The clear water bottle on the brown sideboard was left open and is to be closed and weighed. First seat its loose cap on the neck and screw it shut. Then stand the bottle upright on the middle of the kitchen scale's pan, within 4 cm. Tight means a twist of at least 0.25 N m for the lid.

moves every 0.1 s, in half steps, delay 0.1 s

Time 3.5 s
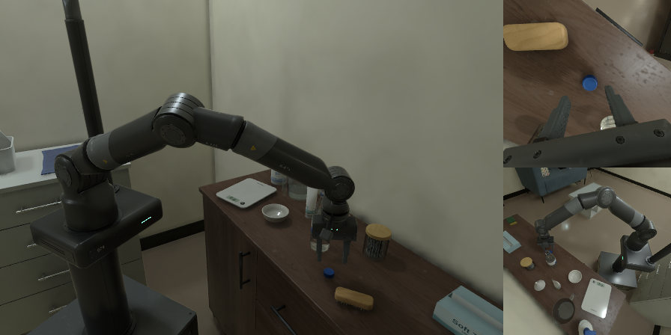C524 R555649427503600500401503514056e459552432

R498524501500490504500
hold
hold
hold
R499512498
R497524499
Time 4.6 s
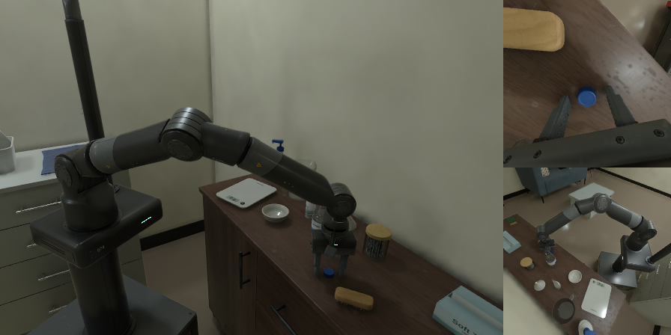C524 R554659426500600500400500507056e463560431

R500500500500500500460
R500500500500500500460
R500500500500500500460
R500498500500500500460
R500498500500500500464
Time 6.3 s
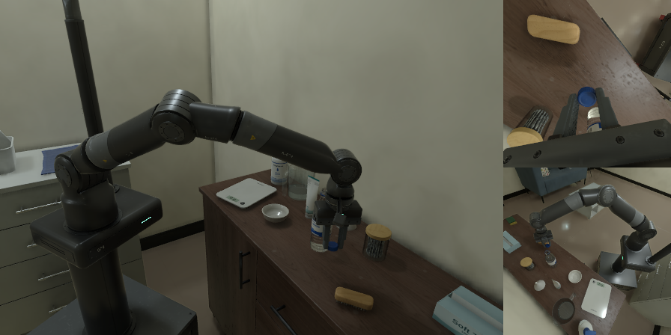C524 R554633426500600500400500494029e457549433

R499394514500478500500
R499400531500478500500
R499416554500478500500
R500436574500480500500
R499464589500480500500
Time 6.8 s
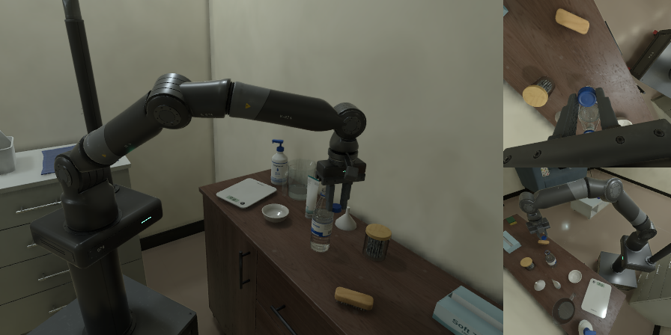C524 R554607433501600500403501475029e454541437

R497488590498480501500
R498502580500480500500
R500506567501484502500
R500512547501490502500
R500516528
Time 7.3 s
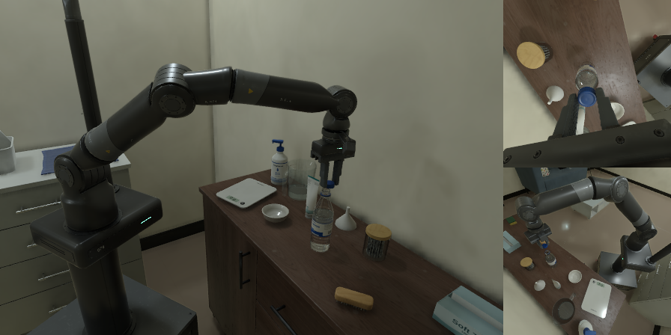C524 R554603454500600500409500459029e455538446

R500512512
hold
hold
hold
R497502499
R497506499
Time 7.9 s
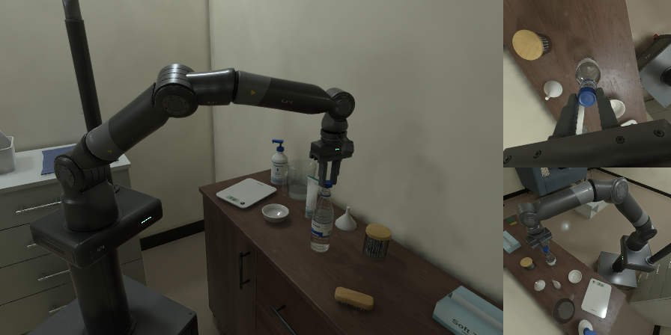C524 R554605458500600500410500457029e455538447

R497508499
R497508499
R499508498
R500508500
R500508500
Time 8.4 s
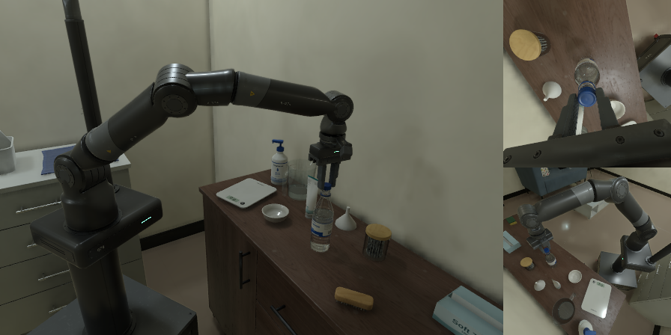C524 R554607458500600500410500457029e455538446

R500508500
R500508500
R500500500
hold
hold
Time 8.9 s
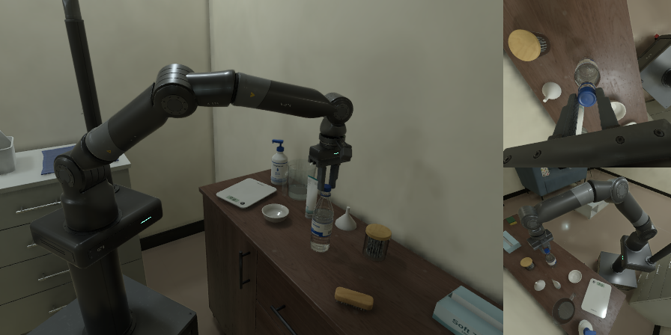C524 R554609458500600500410500457029e455538446

hold
hold
hold
hold
R499498498
R499496498
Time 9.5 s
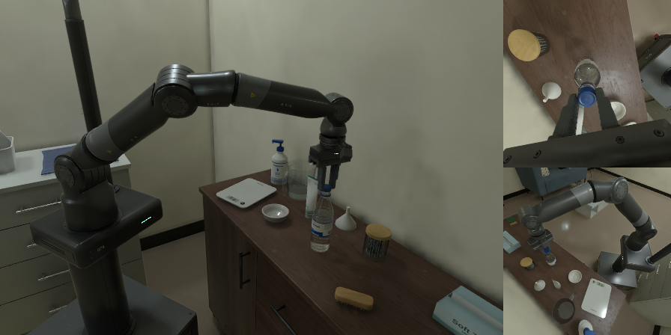C524 R554609458500600500410500457029e455538446

hold
hold
R500502500
R500506500
R500510500
R500510500
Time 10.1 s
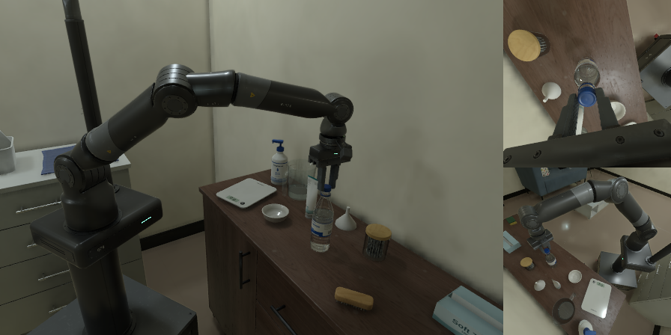C524 R554609457500600500410500457029e455538446

R500510500
R500508500
R500500500
hold
hold
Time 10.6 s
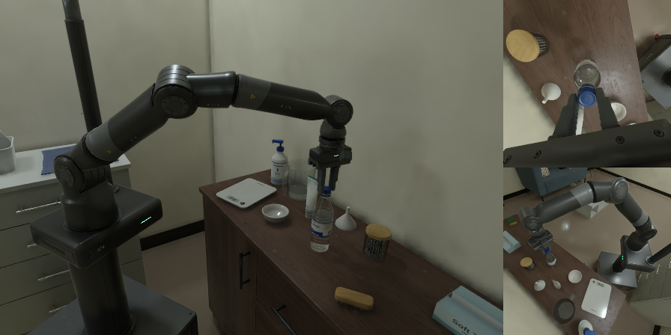C524 R554610457500600500410500457029e455539446

hold
hold
hold
hold
R500508500500510500500
R500516500500526500500
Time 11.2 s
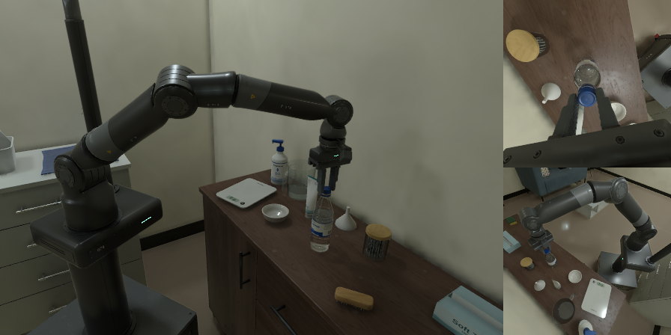C524 R554610457500600500410500457029e455539446

R500524500500552500500
R500530500500578500500
R500536500500592500500
R500540500501596502500
R500542500501598502500
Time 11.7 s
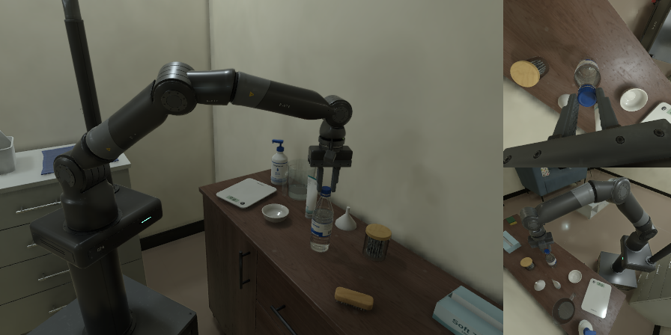C524 R554610457501600500400500507029e455537449

R500544500501598502500
R497544499501598502500
R497544499501598502500
R497546499502598503500
R497546499502598503500
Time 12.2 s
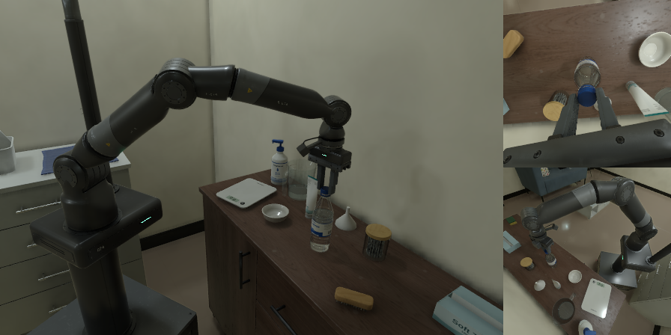C524 R554610457501600500442500581029e455535455

R497546499502598503500
R497546499502598503500
R497546499502598503500
R497546499502598503500
R497546499504598502500
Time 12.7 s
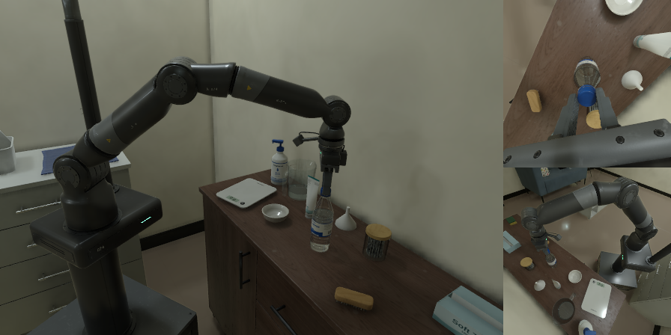C524 R554610457501600500525500597029e455534461

R496546500503598501500
R496546500501598502500
R497546499502598503500
R497546499502598503500
R496546500501598502500
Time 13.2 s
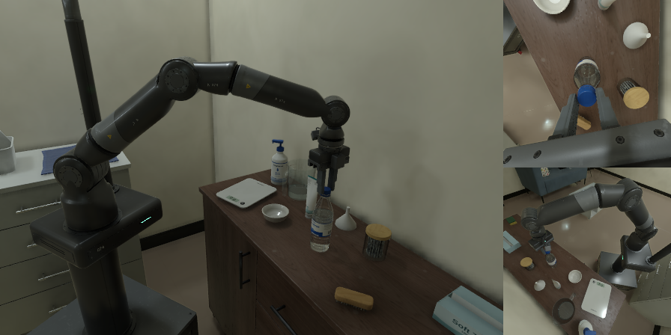C524 R554610458501600500590500543029e455534467

R496546500499598503500
R496546500502598503500
R496546500502598503500
R496546500502598503500
R497546502502596503500
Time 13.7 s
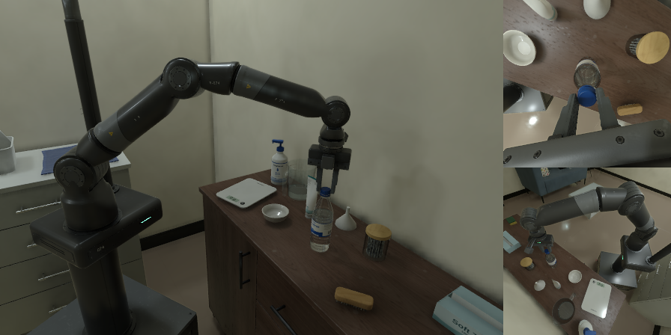C524 R554611458500600500591500459029e456535473

R497546502502592503500
R497546502502570503500
R497546502502544503500
R498546504502522503500
hold
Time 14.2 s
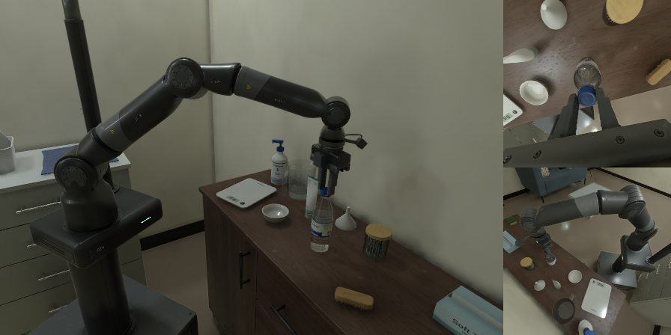C524 R554611457500600501546501411029e457536477

R498546504502504503500
hold
hold
R498548504
R498552504502504503500
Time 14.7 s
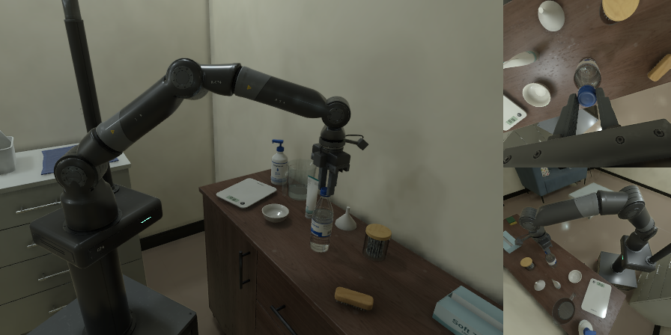C524 R554611457499600501543501410029e457536477

R498554504502506503500
R496554505501508502500
R496554505499508503500
R498554504500508504500
hold
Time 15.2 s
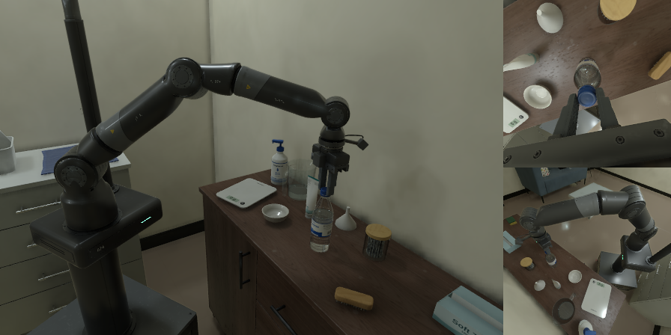C524 R554611457500600501540501408029e457536477

hold
R498556504502504503500
R498556504502506503500
R498556504502508503500
R498556504500508504500
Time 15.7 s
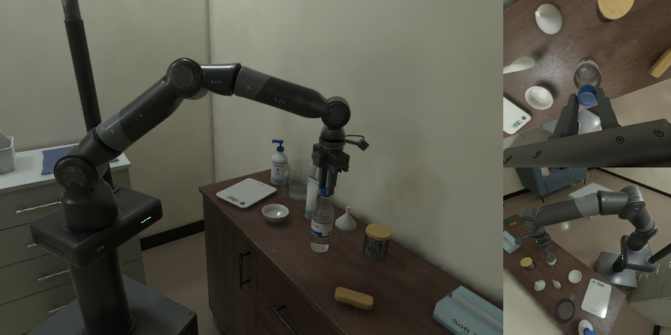C524 R554611457500600501537501407029e457536477

R502502499500500500500
hold
hold
hold
hold
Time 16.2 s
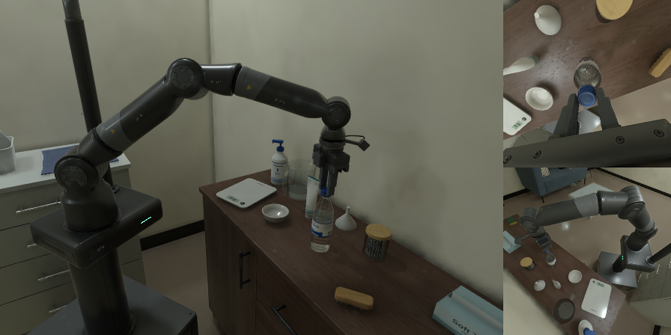C524 R554611457500600501536501407029e457536477

R500500500
hold
hold
hold
R500500500500500500534
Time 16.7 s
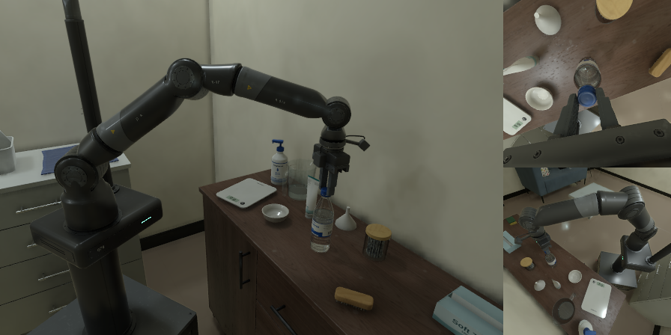C524 R554611457500600501536501407029e457536477

hold
hold
hold
hold
hold
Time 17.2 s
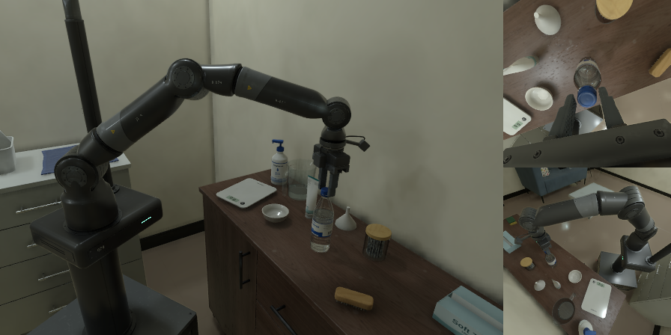C524 R554611457500600501536501407042e457536477

hold
hold
R500500500500500500524
R498518501504500491500
R497542499507500477500
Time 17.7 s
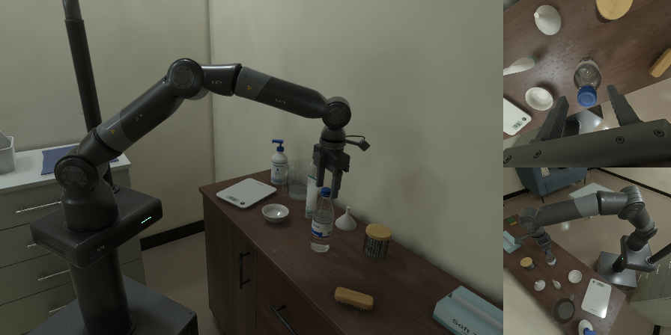C524 R554611457500600501536501407063e457536477

R500560500517500458500
R505572504524500442500
R506562503524502437500
R509546504523502440500
R510534501520502447480e473486395
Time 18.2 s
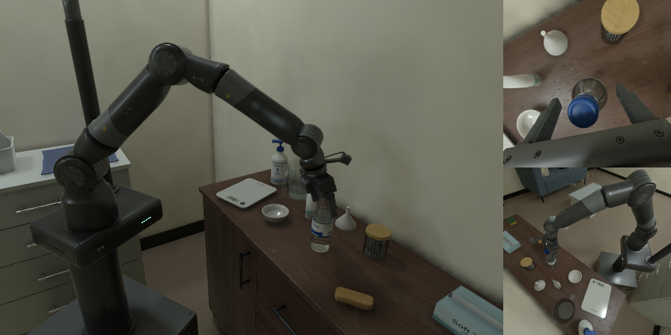C524 R555626458537592516537501407087e447525470

R509530499516502456500e483506380
R505522501511502468500e485520376
R502510496506502483500e488516412
hold
hold
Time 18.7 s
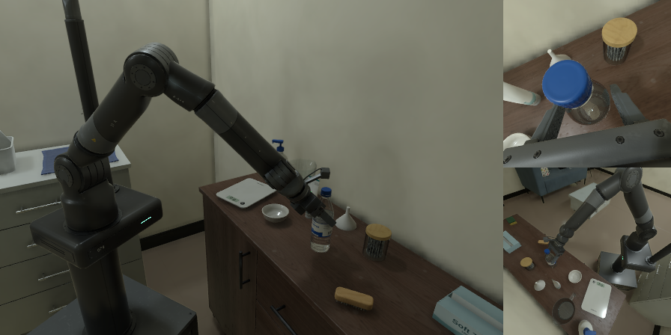C524 R557633458566572524535500406068e442526443

R502498499502500499500
hold
hold
hold
R500500500500500500497
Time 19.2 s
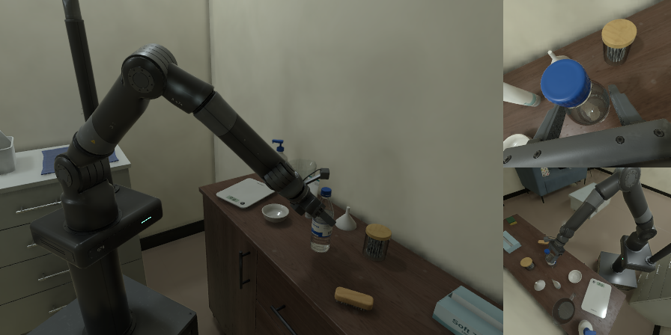C524 R557633458566571525535500406067e442526441

hold
hold
hold
R500498500500500500497
hold
R500498500500500500497
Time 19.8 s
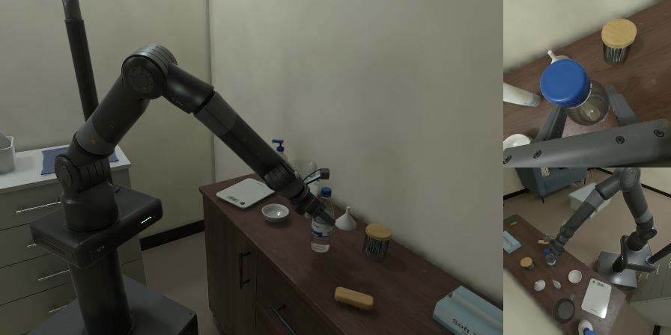C524 R557633458566571525535500406061e442526441

hold
R498500501500500500497
hold
hold
R500490500
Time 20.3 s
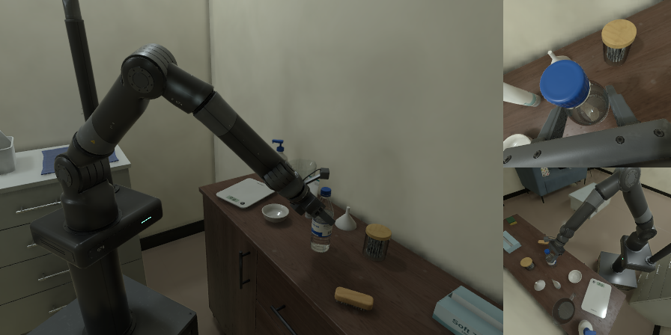C524 R557633458566571525535500406059e442526441

R498476501501498502500
R499452505500494500500
R493434511500492500500
R479424528500490500500
R464428554500490500500
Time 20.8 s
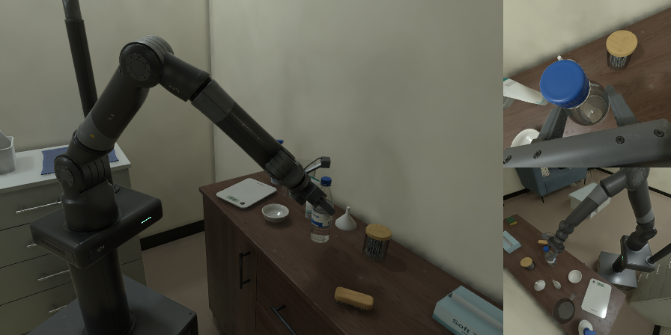C524 R556623460565571528539501408059e439521448

R453448574499490498500
R445472588499490498500
R441490593500490500500
R439496594500490500500
R438498592500490500500
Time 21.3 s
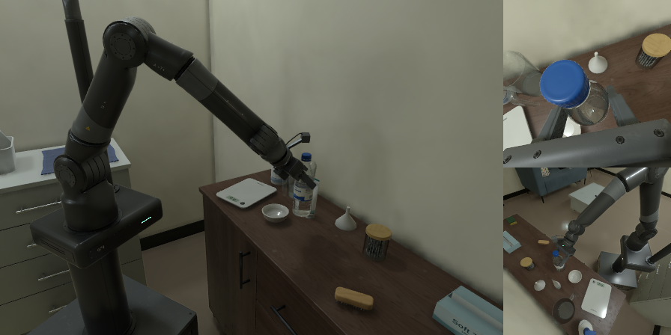C524 R542614481562571533547500412059e428511457

R439498594500488500500
R439496594500488500500
R437498595503490501500
R436496593503490501500
R438498592500488500500
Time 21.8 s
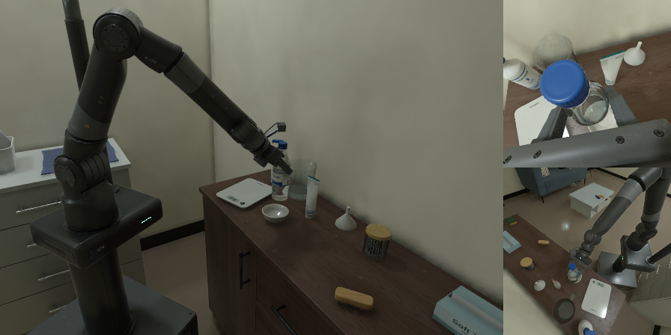C524 R527614506559571539555501417059e421507460

R439496594500488500500
R439498594500490500500
R438500592500490500500
R438502592500488500500
R441506586502488499500
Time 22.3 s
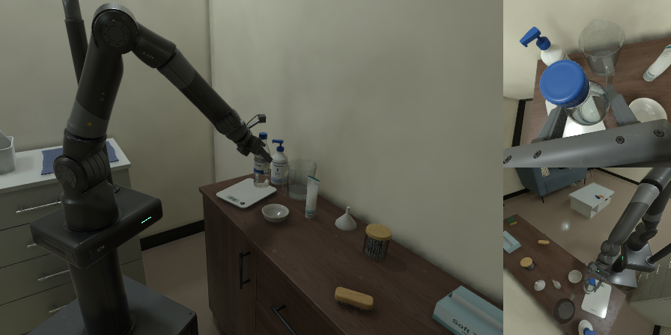C524 R511614530554571544563500422059e416504466

R449518574502490499500
R462530557500490500500
R474540539500490500500
R484542521500492500500
R490536511
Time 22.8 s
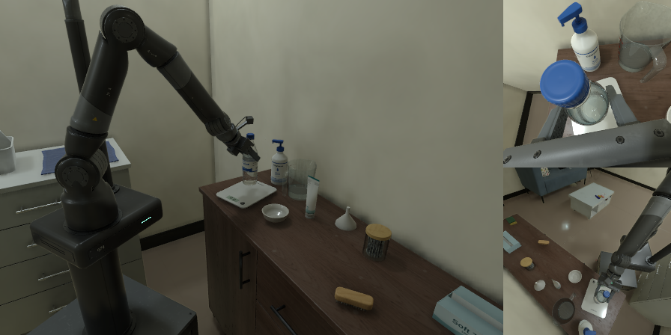C524 R501621546550571550570500429059e415504481

R497522502500498500500
R500508500
hold
hold
hold
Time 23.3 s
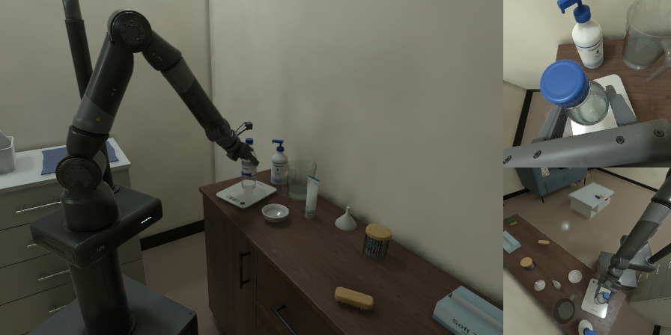C524 R500626547550571550571500430059e418506485

R497500499
R497504499
R500508500
R500510500
R500510500
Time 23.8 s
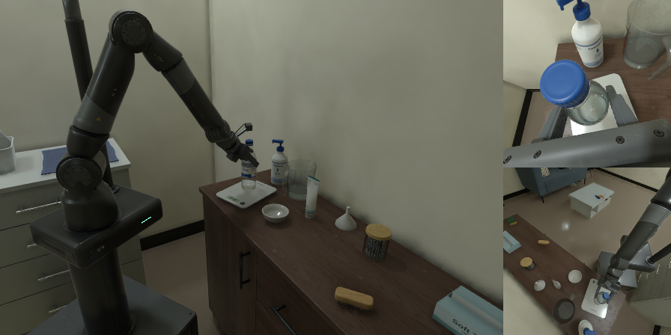C524 R500627547550571550571500430059e418506486

R499510498
R500508500
R500498500
R498498501
hold
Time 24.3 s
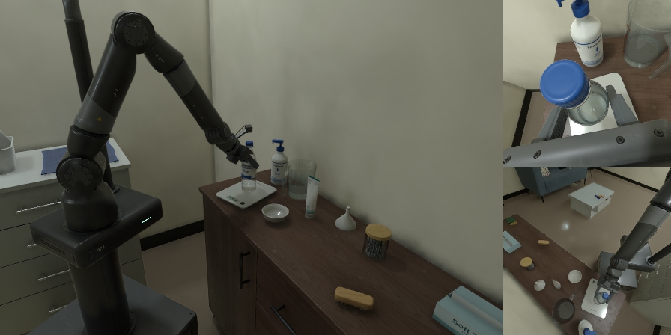C524 R500628547550571551571500430059e419507487

hold
hold
hold
R500500500500500500514
hold
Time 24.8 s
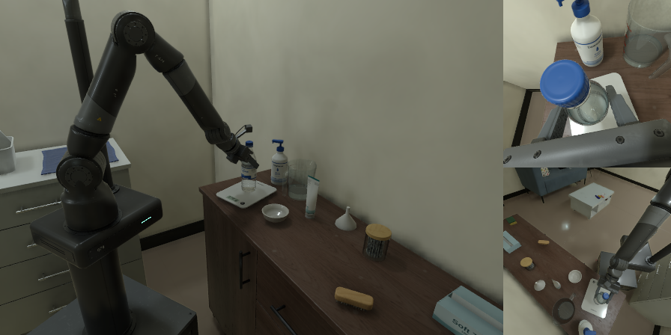C524 R500629547550571550571500430059e419507487

hold
hold
hold
hold
R495494496500500500521
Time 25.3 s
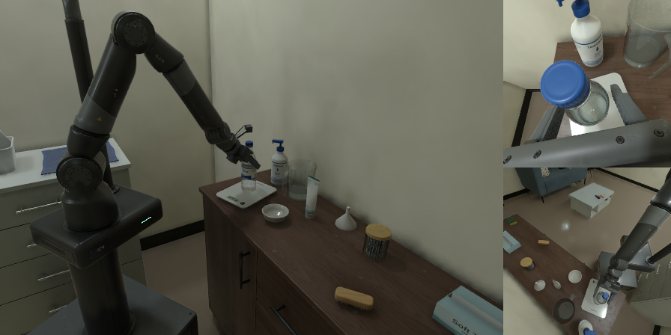C524 R500629547550571550571500430073e419507487

R484478484
R471458471
R461442458
R456434452
R458434453
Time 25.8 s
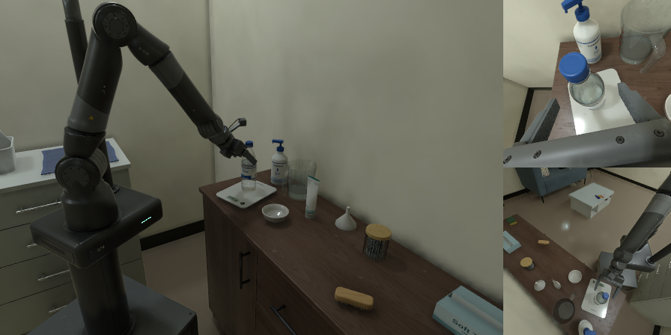C524 R494619540550571550571500430094e410502481

R461442458
R468452465
R476466475
R487482487
hold
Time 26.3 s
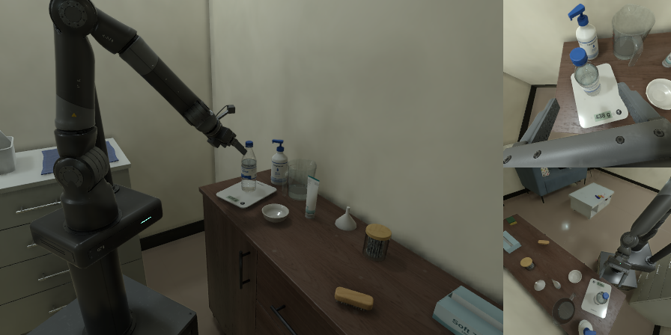C524 R485607531550571550571500430094e389496475

hold
hold
hold
hold
hold
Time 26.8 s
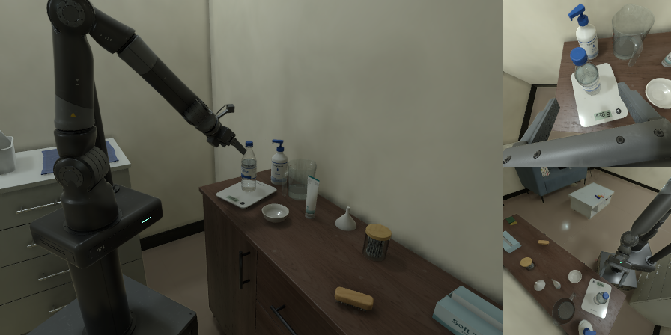C524 R485606531549571550571500430094e388496475

hold
hold
hold
hold
hold
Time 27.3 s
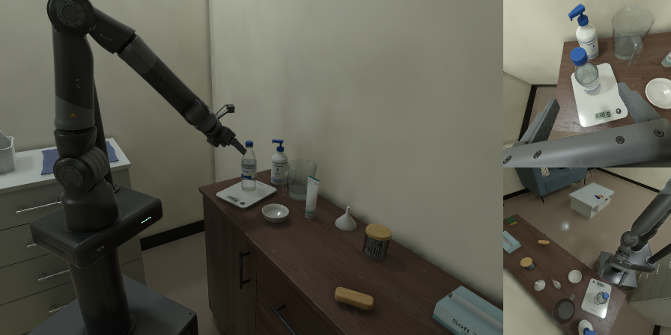C524 R485606531549571550571500430094e388496475

done
